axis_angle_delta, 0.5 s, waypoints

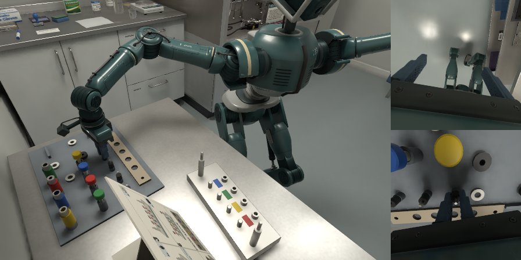R 143 -729 37, 0 0 -100, -90 -44 0, 15. L 377 177 289, 0 0 -100, 0 -100 0, 110. Base. Camera 775 -654 606, -72 28 -63, 35 94 3

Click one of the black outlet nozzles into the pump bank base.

right position: 1.2 1.1 3.6; gripper: 0.0
base: 0.0 0.0 0.0
